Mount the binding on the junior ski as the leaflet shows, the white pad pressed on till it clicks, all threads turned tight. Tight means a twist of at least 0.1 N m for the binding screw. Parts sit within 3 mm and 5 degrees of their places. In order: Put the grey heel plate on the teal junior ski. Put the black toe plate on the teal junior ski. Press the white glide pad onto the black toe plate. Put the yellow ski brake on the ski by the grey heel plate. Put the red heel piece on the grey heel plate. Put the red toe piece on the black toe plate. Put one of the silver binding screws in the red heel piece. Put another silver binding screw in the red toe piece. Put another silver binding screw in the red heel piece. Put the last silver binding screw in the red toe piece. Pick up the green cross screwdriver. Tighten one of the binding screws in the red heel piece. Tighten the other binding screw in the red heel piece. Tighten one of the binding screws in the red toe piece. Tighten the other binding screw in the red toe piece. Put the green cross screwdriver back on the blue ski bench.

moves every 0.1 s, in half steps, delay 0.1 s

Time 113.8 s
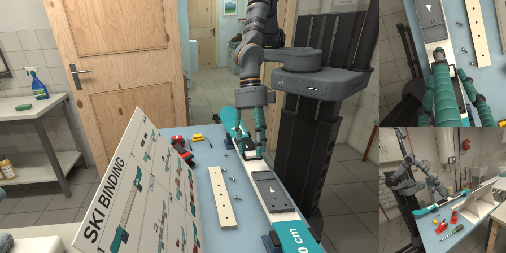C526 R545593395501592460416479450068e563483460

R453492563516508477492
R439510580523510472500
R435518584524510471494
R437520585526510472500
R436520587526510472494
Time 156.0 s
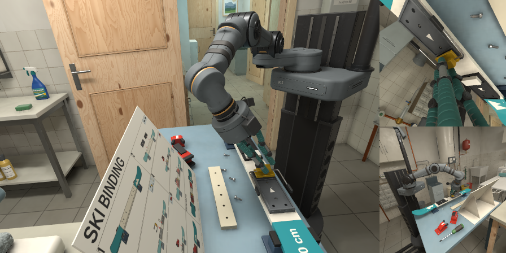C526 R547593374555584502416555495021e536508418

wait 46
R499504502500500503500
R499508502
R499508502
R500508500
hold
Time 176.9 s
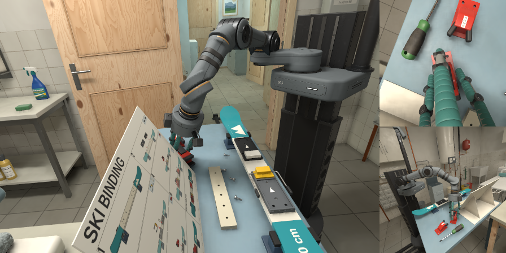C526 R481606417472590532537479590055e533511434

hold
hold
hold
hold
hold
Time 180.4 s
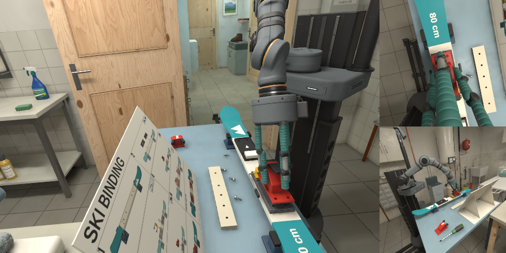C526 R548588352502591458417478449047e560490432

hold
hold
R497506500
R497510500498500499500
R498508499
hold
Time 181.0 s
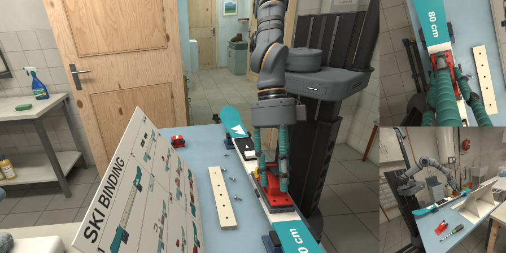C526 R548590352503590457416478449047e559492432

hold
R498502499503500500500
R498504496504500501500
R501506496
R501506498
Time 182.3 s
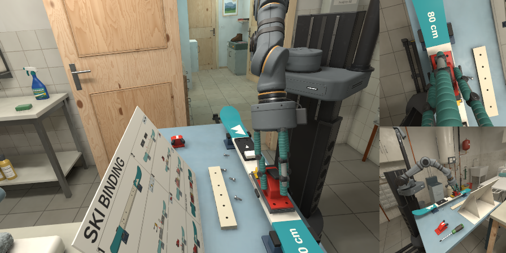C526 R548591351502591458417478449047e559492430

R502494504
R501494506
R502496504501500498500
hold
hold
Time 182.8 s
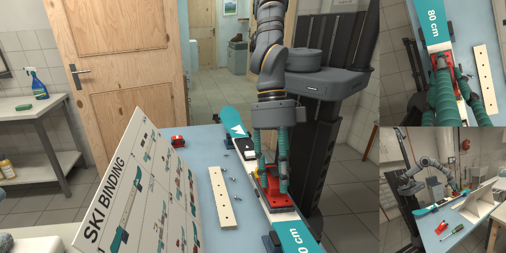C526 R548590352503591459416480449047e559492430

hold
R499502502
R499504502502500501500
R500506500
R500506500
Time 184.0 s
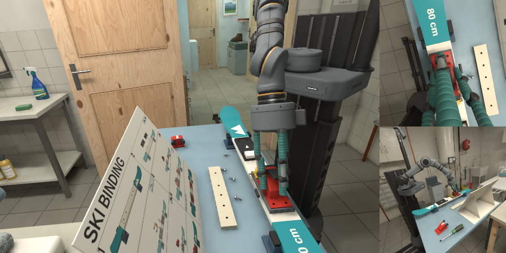C526 R548592352502591460417480449047e559492429

hold
hold
hold
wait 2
R500478500
R500454500
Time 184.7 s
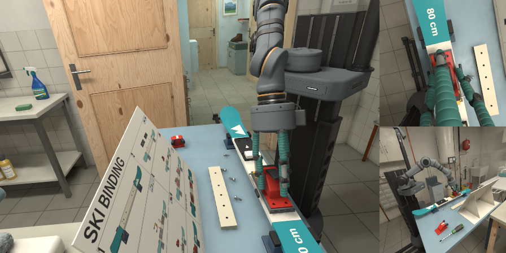C526 R548591352503591460417480449057e559491430

R496434507498504499500
R488428518501510496500e500462534
R470438543500522490500
R452454564500534482500
R441476581499544479500
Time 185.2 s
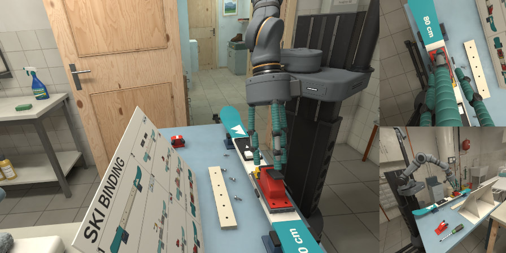C526 R543575358502591459410484460057e559483437

R436492587499546476500
R437500588500546474500
R436500587500546474503
R436500587500548474503
R436500587501548477500
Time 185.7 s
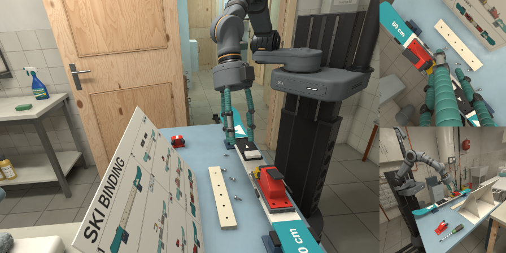C526 R526573381504590456400506502060e552478455

R437500588501546477500
R439500587500546474500
R436500587500546474500e468508554
R434500586502546476500
R436500587502544476500
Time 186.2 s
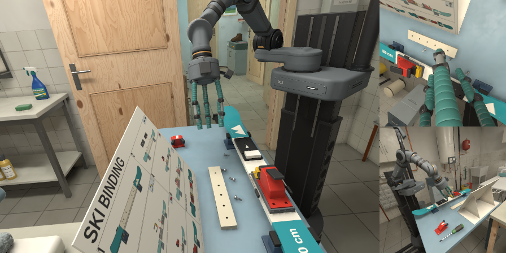C526 R507573408505589454417529547060e543478474

R437502585500546474500
R437504585500546474500
R437506585500544474500
R438518584502544476500
R441534581502542476500
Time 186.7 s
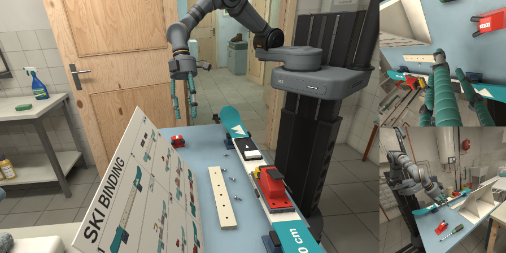C526 R492574429507587452449545574060e535480484

R447554570502538478500
R453570560503532481500
R465582546501524486500
R475586534501518493500
R485570518501512496500e480554509
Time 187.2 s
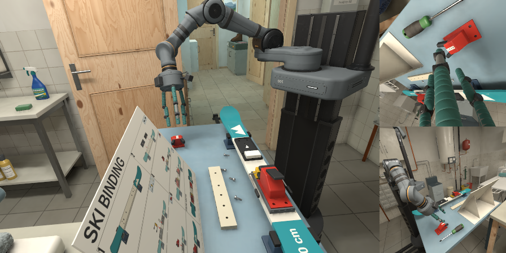C526 R479594446508586450483550585060e520495493

R492548509
R497524503
hold
hold
hold
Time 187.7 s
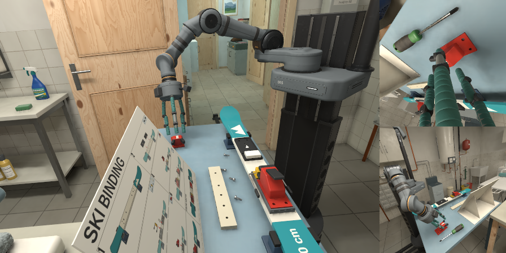C526 R478600447508587450486550585060e519501494

R500518503500502500500
R500536503500504500500
R502538501
R500528500
R500516500
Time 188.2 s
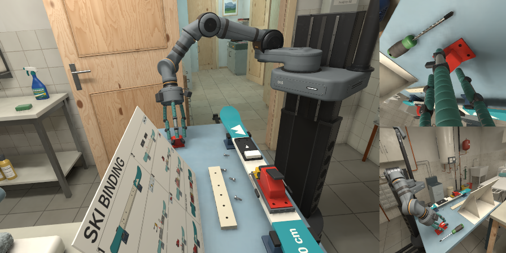C526 R478607448507586450487550586060e517505494

hold
hold
R500498500502500501473
hold
R500500500500500500500
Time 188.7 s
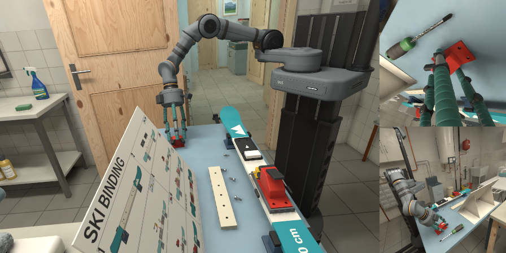C526 R478608448507587451487550586058e517505493

hold
hold
hold
hold
hold
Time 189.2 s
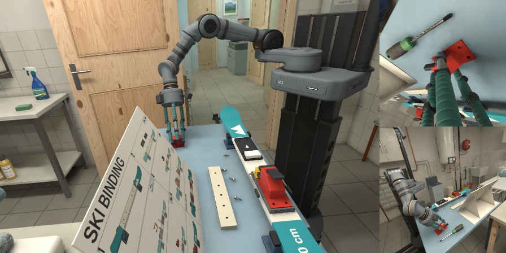C526 R478608448507587451487550586045e517505493

hold
hold
R501478498
R509454495
R530434483
R550424474500502500500
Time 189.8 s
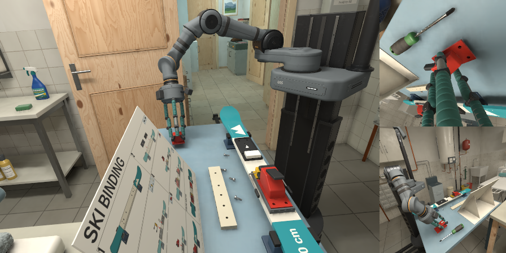C526 R480602447506587451487550586045e519501493

R565424465
R574430460500502497500
R582448454
R589464452500502497500
R595480449498502499500
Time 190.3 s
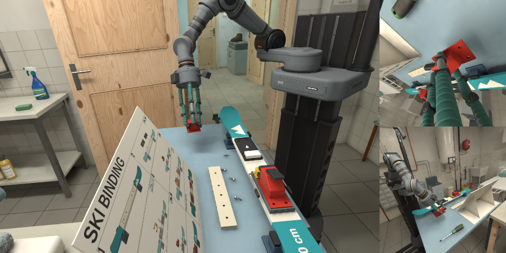C526 R499585437505587451489549586045e534482490

R596492450498502499500
R597498448500502497500e559482479
R596500447500502497500
R596504447498502499500
R595508451498504499500
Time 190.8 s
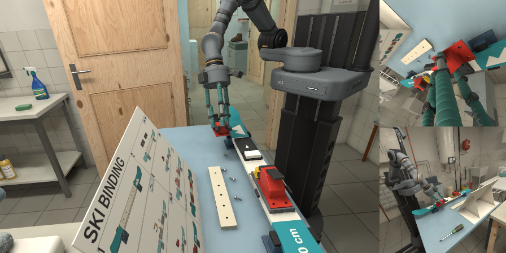C526 R527583421503587450492550586045e554474482

R588512453
R577518460e535504467
R550528474500500500500e516510469
R523532488e502516478
R507522498e496516489
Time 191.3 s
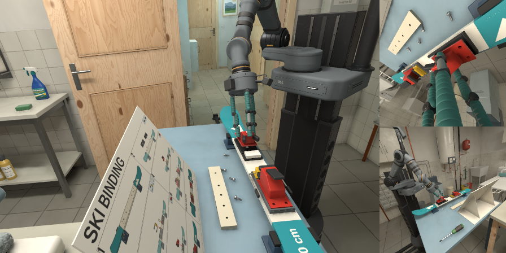C526 R544590412502587450493550586045e562476474

hold
hold
hold
R500502497500502500500
R498506496500502497500
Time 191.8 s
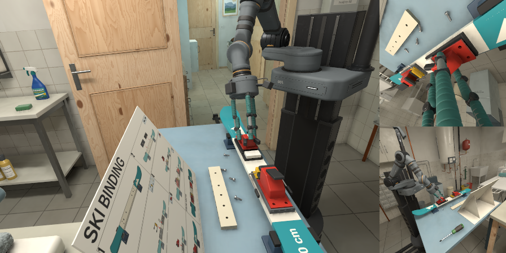C526 R544591412502587450494550586045e562477473

R500504497
hold
hold
hold
R500502500499500502500
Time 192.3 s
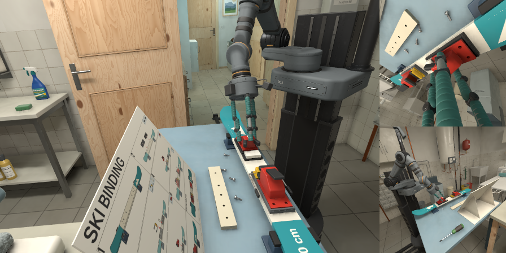C526 R544591411503587450495550586045e561478473

R500506500
R502508501e495500496
R502506501
R500504500502500501500
hold
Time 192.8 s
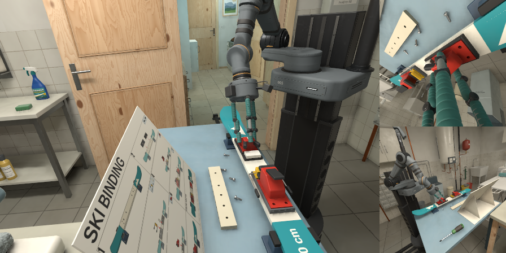C526 R544593411503586450495550586045e561479472

R500500500
hold
hold
hold
R500502500500500500510
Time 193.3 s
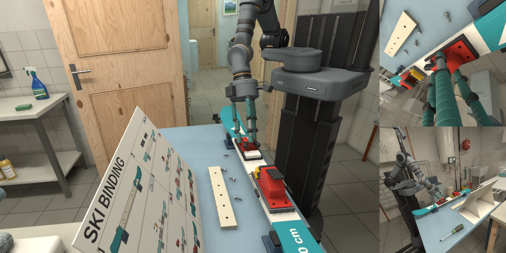C526 R544593411502587450494550586045e561478472

hold
hold
hold
hold
hold
R500476500
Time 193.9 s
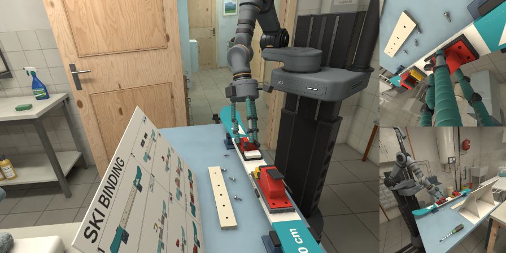C526 R544593411502587450494550586055e561479472

R499452502500496503500
R493434505504480511497
R489430507509460520493
R482454506514442530500
R478486508518428535492
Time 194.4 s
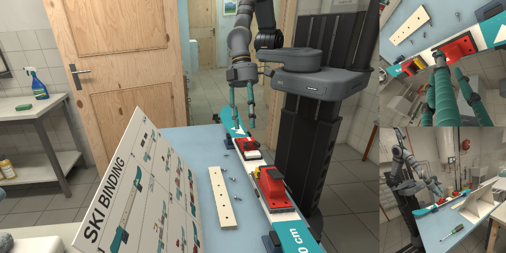C526 R542579412502588453471545585048e562467475

R478500511519420537500
R477502512519416534494
R476504514519416531500
R476504514520416529494
R477502512520414527500
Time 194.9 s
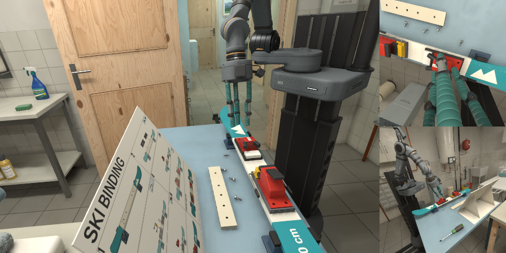C526 R536578416502596472407512536035e557463468

R477502512519414524494
R474502512519414518500
R474504512518412515495
R476512514520412514500
R477528512519416511497
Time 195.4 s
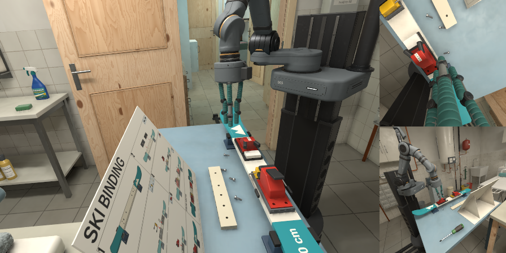C526 R530579419501599488407496464025e554464463

R481560510516432506500
R486590507510452503500
R492600504506470502500
R497592503503484503500
R499572502502494501500
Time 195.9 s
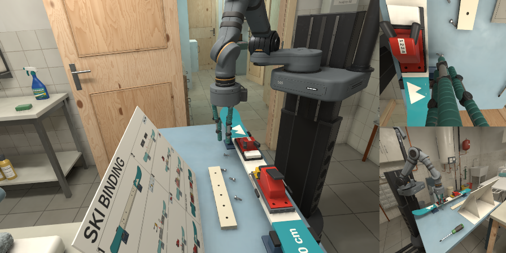C526 R526601421500600500437500423023e544478447

R500550500
R500524500499500502500
R500506500
hold
hold
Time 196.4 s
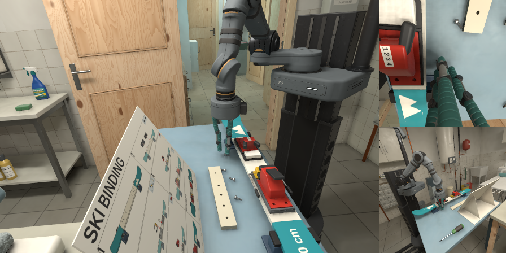C526 R526608421500600500437500422023e542482444

R500512497500502500500
R501524496500504500500
R501526496
R500520497
R500512500
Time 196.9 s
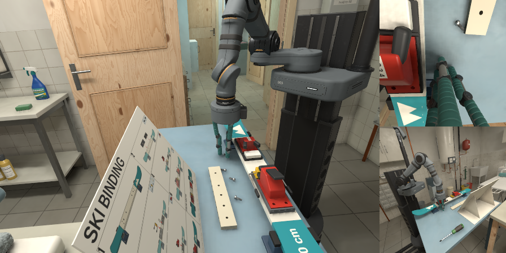C526 R526613420500600500436500423023e541486441

R500504500
R500502500500500500477
hold
hold
hold
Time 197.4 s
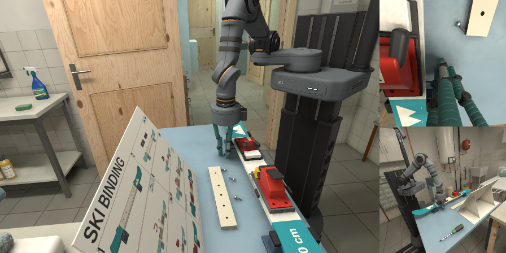C526 R526613420500600500436500423015e541486441

hold
hold
hold
hold
hold
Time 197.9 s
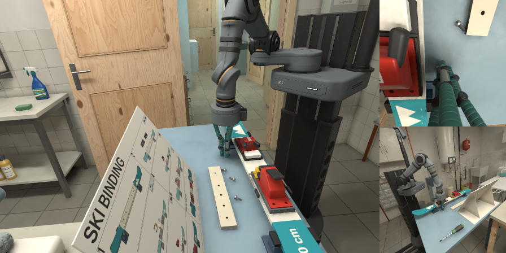C526 R526613420500600500436500423007e541487441

hold
R500478500
R500452500
R500428500
R502412501
R504402498501504498500
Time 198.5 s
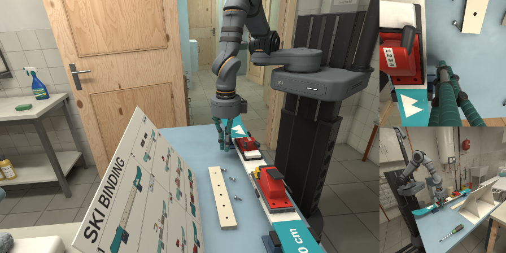C526 R526604420499600499436499423006e544480445

R505400494501514498500
R514414483501540498500
R523436472501566498500e530478514
R528466466503580500500
R529488465500586500500
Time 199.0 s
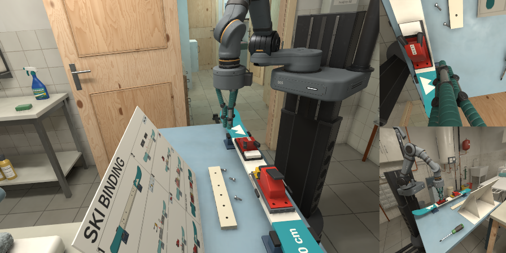C526 R529580416500600500413499451006e554467453

R529498462500588500500
R531500463500586500500
R532500464499586502500
R531500466497588500500
R531500466497588500500
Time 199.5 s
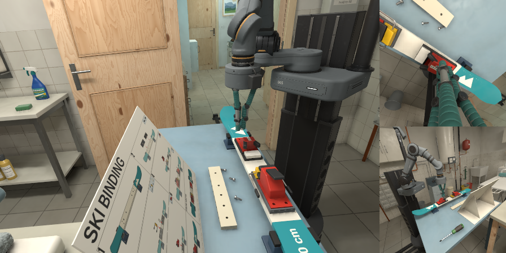C526 R538579407499600500404499529006e558467446

R529500465498588499500
R529500465500586500500
R529500465500586500500
R531500466499588502500
R531500466497588500500
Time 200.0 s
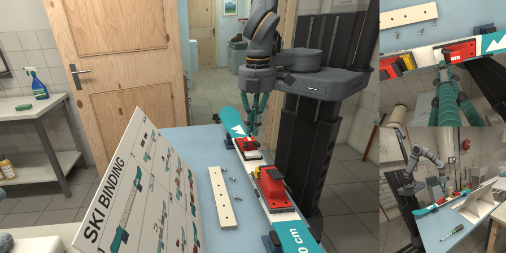C526 R546579397499600500456500590006e561467439

R531500466497588500500
R528504466498586499500
R527524468500580500500e510520469
R523546472500568500500e505534465
R513568485497542500500e499536460
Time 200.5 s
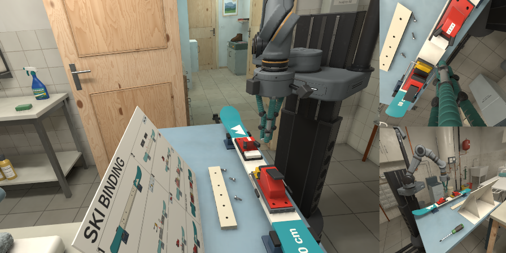C526 R554582388499600500532500595006e564472431

R504578495e494538464
R500568500e493534474
R499548502e494528482
R499522502e496514492
Re498504496
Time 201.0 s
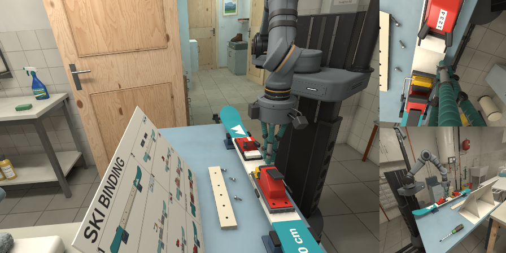C526 R555598387499600499543501590006e563479424

R500500500500500500500
hold
hold
hold
R501508498503502500500
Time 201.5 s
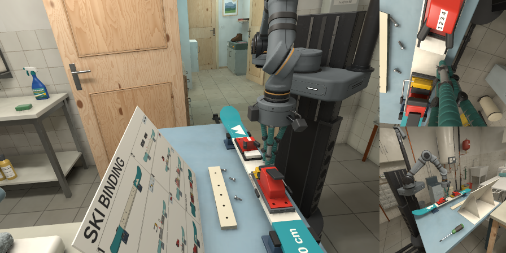C526 R555599387499600499543501590006e563479424

R500516497
R500512497
R500504500
hold
hold
